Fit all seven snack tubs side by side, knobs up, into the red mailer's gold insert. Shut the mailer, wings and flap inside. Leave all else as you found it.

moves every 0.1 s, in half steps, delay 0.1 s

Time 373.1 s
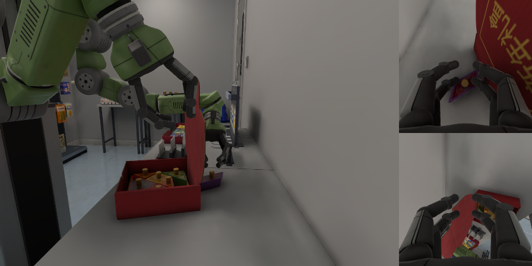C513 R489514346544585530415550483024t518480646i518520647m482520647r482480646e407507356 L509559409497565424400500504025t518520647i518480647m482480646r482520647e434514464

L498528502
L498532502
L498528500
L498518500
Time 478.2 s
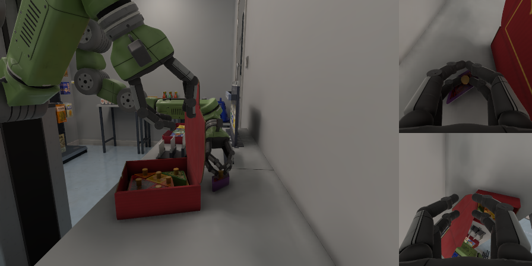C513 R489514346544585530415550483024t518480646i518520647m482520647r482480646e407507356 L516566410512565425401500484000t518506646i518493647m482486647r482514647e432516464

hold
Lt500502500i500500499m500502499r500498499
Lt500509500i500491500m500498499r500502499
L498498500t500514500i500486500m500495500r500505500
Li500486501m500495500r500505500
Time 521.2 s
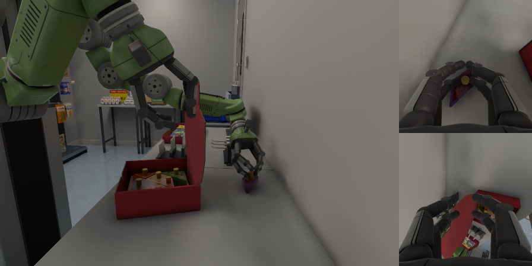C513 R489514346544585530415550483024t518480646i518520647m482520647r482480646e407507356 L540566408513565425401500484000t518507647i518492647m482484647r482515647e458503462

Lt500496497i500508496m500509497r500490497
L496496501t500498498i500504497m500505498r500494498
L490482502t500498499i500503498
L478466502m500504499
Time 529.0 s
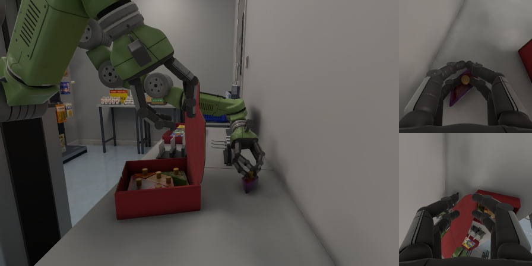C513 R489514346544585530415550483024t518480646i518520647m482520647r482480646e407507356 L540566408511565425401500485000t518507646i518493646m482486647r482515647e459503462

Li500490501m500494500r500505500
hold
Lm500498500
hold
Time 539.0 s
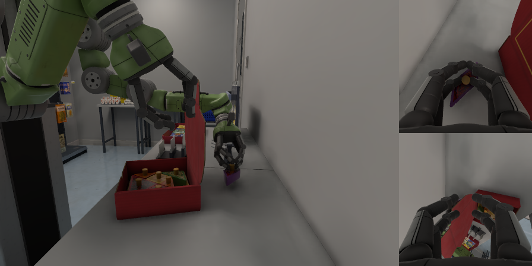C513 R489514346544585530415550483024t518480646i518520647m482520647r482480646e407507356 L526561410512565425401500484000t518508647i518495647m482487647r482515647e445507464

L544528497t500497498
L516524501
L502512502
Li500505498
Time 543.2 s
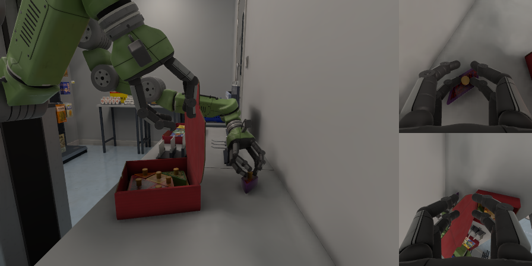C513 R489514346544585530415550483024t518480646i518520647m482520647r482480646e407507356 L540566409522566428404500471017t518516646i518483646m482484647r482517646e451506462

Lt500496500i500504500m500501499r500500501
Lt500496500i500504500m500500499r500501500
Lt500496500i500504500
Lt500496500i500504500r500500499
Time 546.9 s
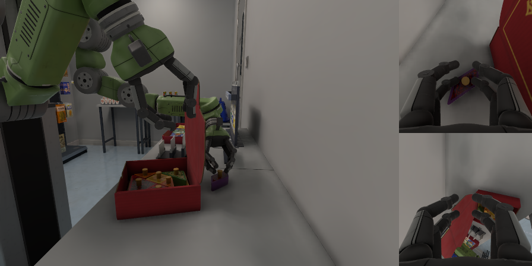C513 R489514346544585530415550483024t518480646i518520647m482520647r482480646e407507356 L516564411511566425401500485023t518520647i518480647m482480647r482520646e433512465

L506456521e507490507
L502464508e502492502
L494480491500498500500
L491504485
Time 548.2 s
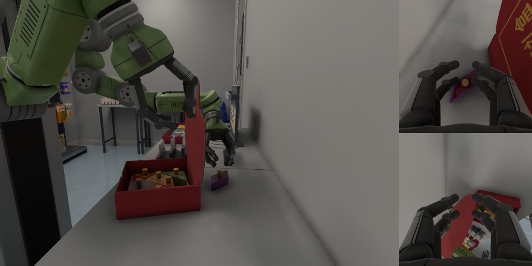C513 R489514346544585530415550483024t518480646i518520647m482520647r482480646e407507356 L516559411512566426401500484023t518520647i518480647m482480647r482520646e432511465

L496534501
L498528500
L498516500
hold
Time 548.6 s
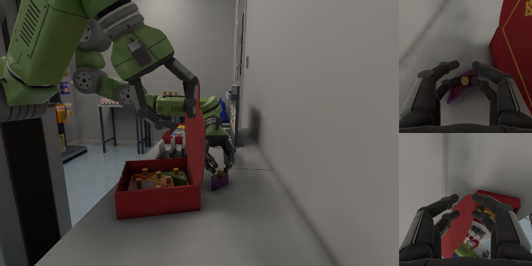C513 R489514346544585530415550483024t518480646i518520647m482520647r482480646e407507356 L516566411512566426401500484023t518520647i518480647m482480647r482520646e432513465

hold
L498498500t500497500i500503500m500503500r500498500
Lt500495500i500505500m500505500r500496500
Lt500495500m500505500
Lt500495500i500505500m500505500r500496500
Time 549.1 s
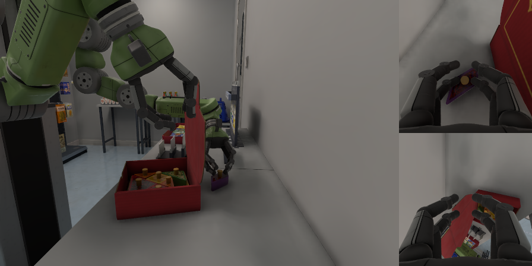C513 R489514346544585530415550483024t518480646i518520647m482520647r482480646e407507356 L516566411512566426401500484019t518517647i518482647m482482647r482519646e432513465

Lt500495500i500505500m500505500r500496500
Lt500495500i500505500m500505500r500496500
Lt500495500i500505500m500501500r500501500
Lt500495500i500505500m500500499r500501500
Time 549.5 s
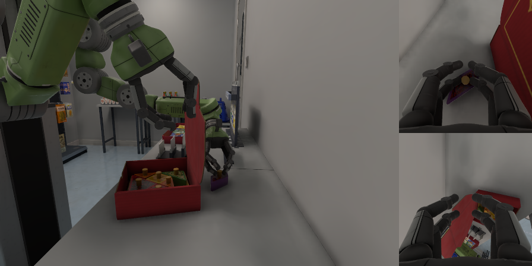C513 R489514346544585530415550483024t518480646i518520647m482520647r482480646e407507356 L516566411512566426401500484007t518511647i518488647m482486647r482516647e432513465

Lt500495500i500505500
Lt500496500i500505500
L500496500t500498498i500504498m500506498r500494498
L506482501t500495497i500508496m500511497r500490497
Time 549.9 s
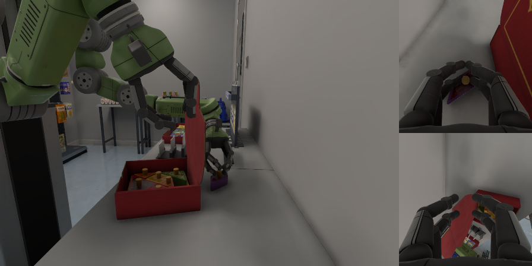C513 R489514346544585530415550483024t518480646i518520647m482520647r482480646e407507356 L516566411512566426401500484000t518506647i518492647m482485647r482517647e432513465

L518468498t500498498i500504497m500507498r500494498
L548466496500492498500
L576478493500486500500
L590496492500484500500
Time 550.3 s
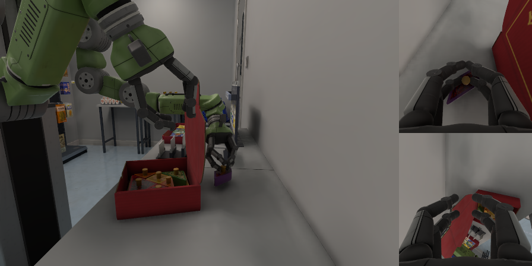C513 R489514346544585530415550483024t518480646i518520647m482520647r482480646e407507356 L521562410513566426402500482000t518506646i518493646m482487647r482516647e436511464

L588510493500484500500
L562522494500488498500
L532526498
L508520500
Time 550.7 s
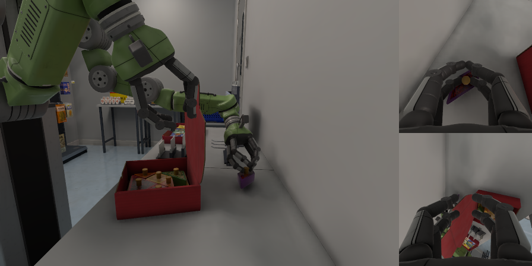C513 R490514346544585530415550483024t518480646i518520647m482520647r482480646e407507356 L538564409520565427404499473000t518506646i518493646m482487647r482516647e450506462

hold
hold
hold
hold
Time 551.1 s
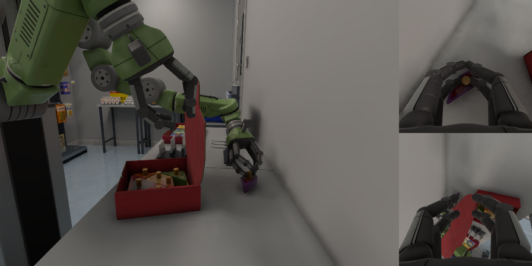C513 R489514346544585530415550483024t518480646i518520647m482520647r482480646e407507356 L539566409521565427404500472000t518506646i518493646m482487647r482516647e451507462

Li500503499
Lt500502500i500499500m500502499r500497499
Lt500509500i500492500m500497499r500501499
Lt500513501i500488501m500493500r500504500
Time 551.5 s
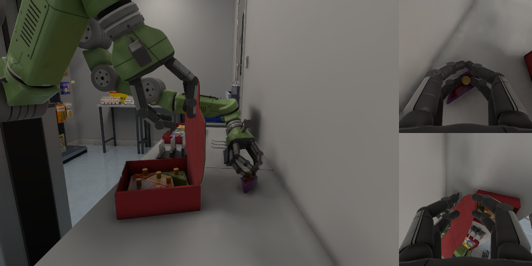C513 R490514346544585530415550483024t518480646i518520647m482520647r482480646e407507356 L540566408521565427404500472000t518506646i518493646m482487647r482516647e451507462

Li500488501r500504500
Lm500495500r500504500
Lt500502500m500498500r500502500
Li500499500
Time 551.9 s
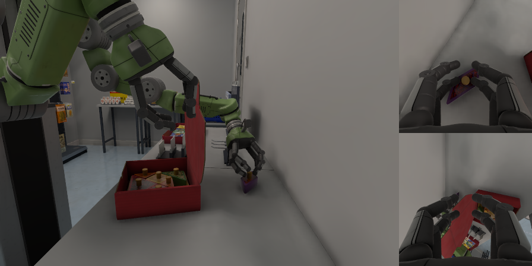C513 R489514346544585530415550483024t518480646i518520647m482520647r482480646e407507356 L540566409521565427404500472022t518519647i518481647m482481646r482519646e451507462

L498496500
L498484500
L498468500
L498452500500498500500
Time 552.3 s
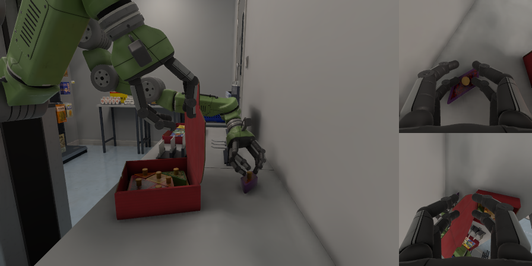C513 R489514346544585530415550483024t518480646i518520647m482520647r482480646e407507356 L540564408521565427404500472024t518520647i518480647m482480646r482520646e451506462

L502446498
L505468493500498502500
L508494490
L500512500
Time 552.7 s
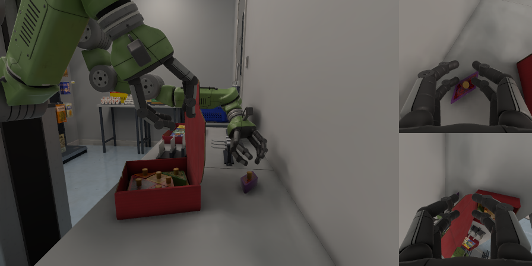C513 R489514346544585530415550483024t518480646i518520647m482520647r482480646e407507356 L541557408522566428404500471024t518520647i518480647m482480646r482520646e450504462

L490518510
L488512513
hold
hold
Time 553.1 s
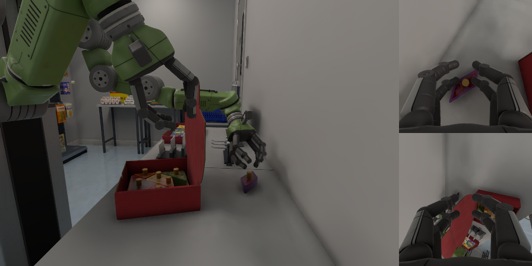C513 R490514346544585530415550483024t518480646i518520647m482520647r482480646e407507356 L540560409522566428404500471024t518520647i518480647m482480646r482520646e450505462

hold
L498514498
L498526498
L498532498
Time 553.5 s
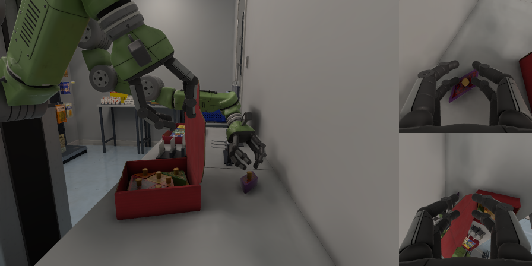C513 R489514346544585530415550483024t518480646i518520647m482520647r482480646e407507356 L540562409522566428404499471024t518520647i518480647m482480646r482520646e450505462

L498528500
L496518501
hold
hold
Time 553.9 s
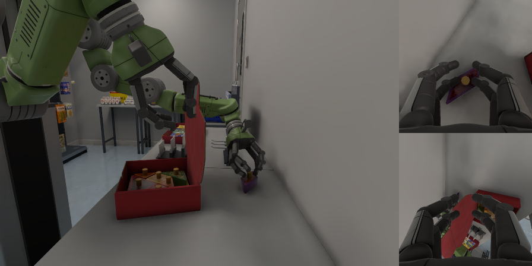C513 R489514346544585530415550483024t518480646i518520647m482520647r482480646e407507356 L540567408522566428404500471024t518520647i518480647m482480646r482520646e451507462

hold
Lt500497499i500504499m500502500r500498500
Lt500494499i500506499m500504500r500496500
Lt500495500i500505500m500504500r500496500
Lt500496500i500504500m500504500r500496500
Lt500496500i500504500m500504500r500496500
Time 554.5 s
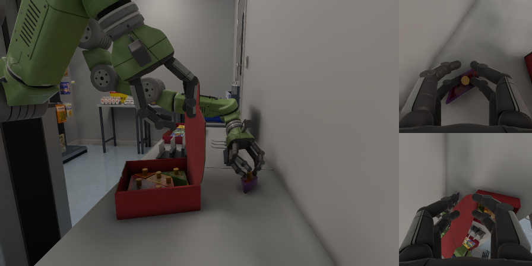C513 R489514346544585530415550483024t518480646i518520647m482520647r482480646e407507356 L540567408522566428404500471015t518515646i518484646m482483646r482517646e451507462

Lt500495500i500505500m500504500r500496500
Lm500502500r500498500
Lt500496500i500504500m500499500r500501500
Lt500496500i500505500r500501500
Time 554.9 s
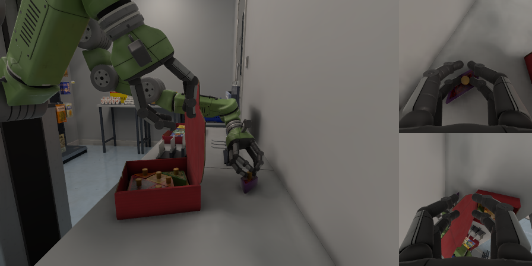C513 R489514346544585530415550483024t518480646i518520647m482520647r482480646e407507356 L540567408522566428404500471005t518510646i518489647m482485647r482515647e451507462

Lt500496500i500505500
Lt500496500i500505500
Lt500498499i500504498m500506498r500494498
L496496501t500498500i500503500m500503500r500497500
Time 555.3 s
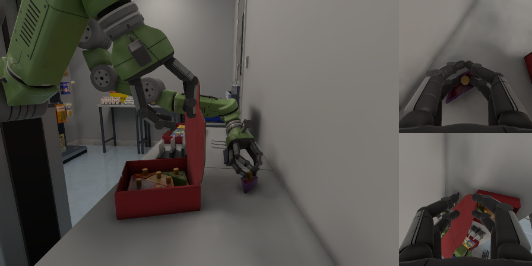C513 R489514346544585530415550483024t518480646i518520647m482520647r482480646e407507356 L540567408522566428404500471000t518506647i518493647m482484647r482516647e451507462

L491482504m500502500
L477470507t500496498i500506497m500504498r500495498
L447470511i500507497m500505498
L417482515t500495498i500508497m500506498r500494498
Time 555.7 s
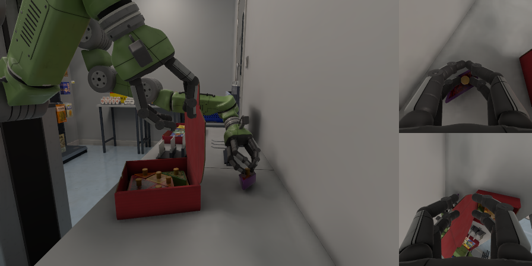C513 R490514346544585530415550483024t518480646i518520647m482520647r482480646e407507356 L536563409522566428404500470000t518506647i518493647m482485647r482514647e448507462

L404494511500508500500
L411506504500516500500
L438520498500518500500t500495498i500507497
L469530498498514500500
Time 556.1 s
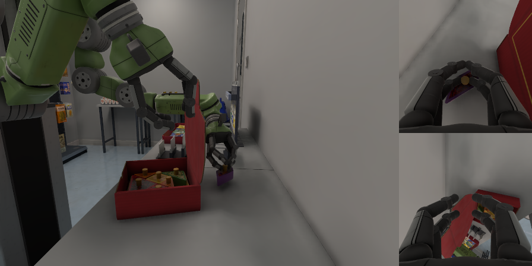C513 R489514346544585530415550483024t518480646i518520647m482520647r482480646e407507356 L518563411518566427403501476000t518506647i518494647m482486647r482514647e432512464

L490520500498508502500
Lt500496498i500506497
L498498500
hold
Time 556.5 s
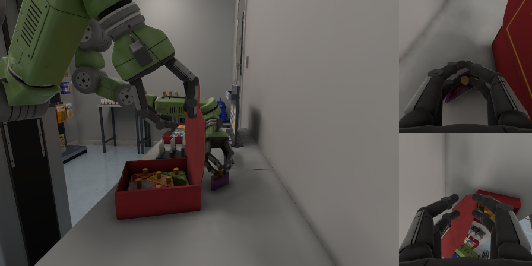C513 R490514346544585530415550483024t518480646i518520647m482520647r482480646e407507356 L516566411514566426402499481000t518506647i518494647m482486647r482514647e431513465

hold
hold
Lt500497498i500505497
hold
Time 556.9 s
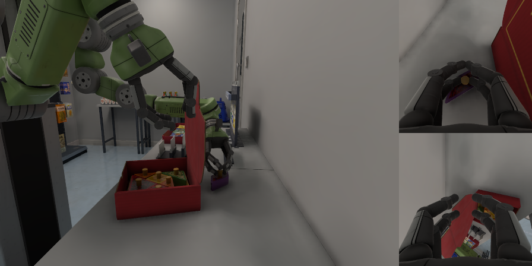C513 R489514346544585530415550483024t518480646i518520647m482520647r482480646e407507356 L516566411514566426402499481000t518506647i518494647m482486647r482514647e431513465

hold
Li500505498
hold
hold
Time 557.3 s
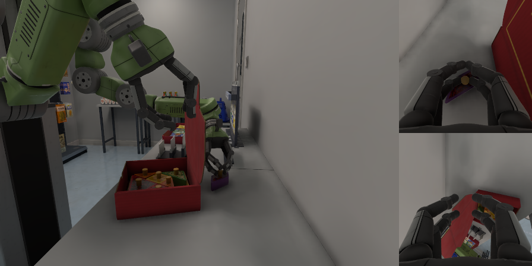C513 R489514346544585530415550483024t518480646i518520647m482520647r482480646e407507356 L516566411514566426402499481000t518506646i518494647m482486647r482514647e431513465

Lt500498498
Lt500502499i500500499m500503499r500497499
Lt500510500i500491500m500498499r500502499
Lt500515501i500484501m500495500r500506500
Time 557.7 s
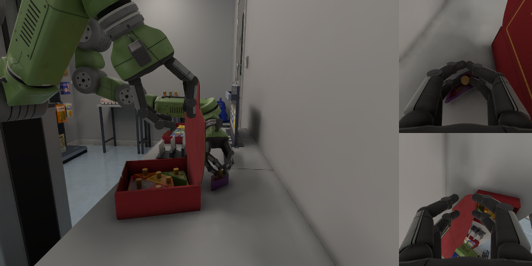C513 R489514346544585530415550483024t518480646i518520647m482520647r482480646e407507356 L516566411514566426402499481000t518508646i518493646m482485647r482514647e431513465

Lm500495500r500506500
Li500491500m500495500
Lt500502500m500498500r500502500
Li500500499
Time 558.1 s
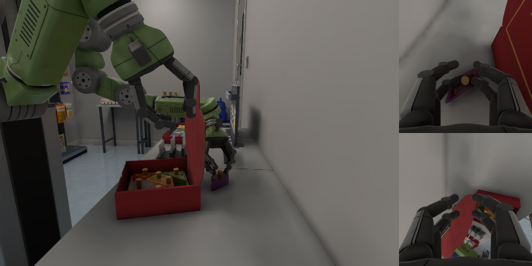C513 R489514346544585530415550483024t518480646i518520647m482520647r482480646e407507356 L516566411514566426402499481027t518522647i518479647m482480646r482520647e431513465

L498496502t500499500
L498480502i500501500
L498462502
L503452504500502498500t500499500
L505456505500506498500
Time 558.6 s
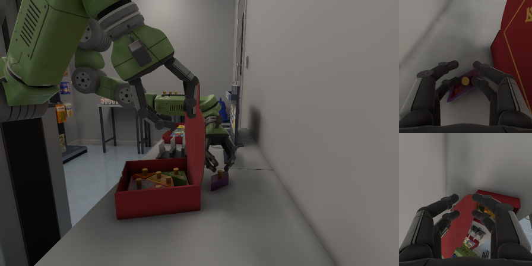C513 R489514346544585530415550483024t518480646i518520647m482520647r482480646e407507356 L516562411514566426402500481026t518521647i518479646m482480646r482520647e431512465

L500482502
L491510498
hold
L496504499
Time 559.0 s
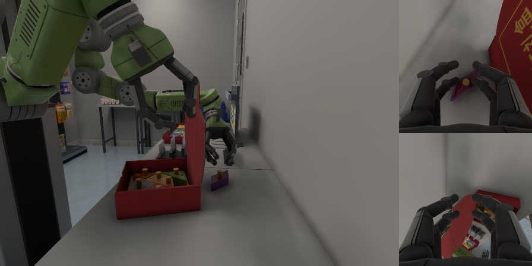C513 R489514346544585530415550483024t518480646i518520647m482520647r482480646e407507356 L516559411512566426401500484025t518520647i518479646m482480646r482520647e432510465

hold
hold
L498514500
L498528498
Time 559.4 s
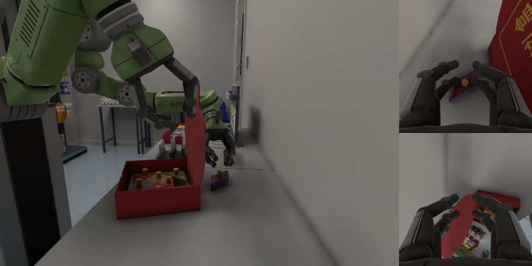C513 R489514346544585530415550483024t518480646i518520647m482520647r482480646e407507356 L516559411513566426401500484025t518520647i518480646m482480646r482520647e431511465

L498534498
L500528500
L498516500
L498504500
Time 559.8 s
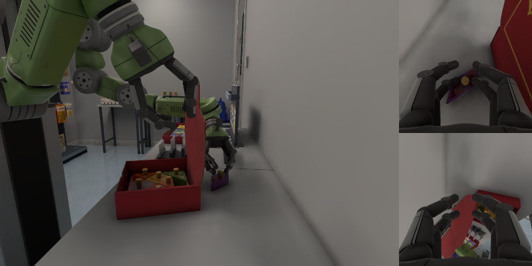C513 R489514346544585530415550483024t518480646i518520647m482520647r482480646e407507356 L516566411512566426401500484025t518520647i518480646m482480646r482520647e432513465

hold
hold
Lt500495500i500505500m500505500r500495500
hold
Lt500495500i500505500r500495500
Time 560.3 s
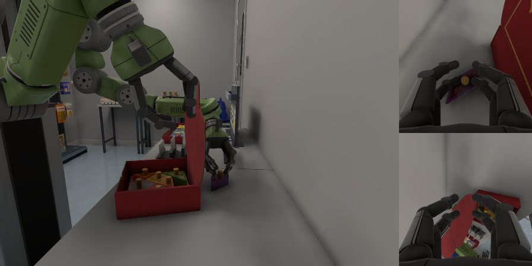C513 R489514346544585530415550483024t518480646i518520647m482520647r482480646e407507356 L516566410512566426401500484021t518518647i518481647m482482646r482518647e432513465

Lt500495500i500505500m500505500r500495500
Lt500495500i500505500m500505500r500495500
Lt500495500i500505500m500501500r500499500
Lt500495500i500505500m500499500
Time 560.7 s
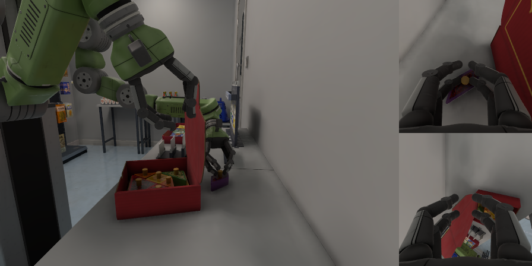C513 R489514346544585530415550483024t518480646i518520647m482520647r482480646e407507356 L516566410513566426401500484008t518511647i518487647m482485647r482515647e432513465

Lt500495500i500505500
Lt500495500i500505500
Li500505500
L502490502t500498499i500504498m500506498r500494498
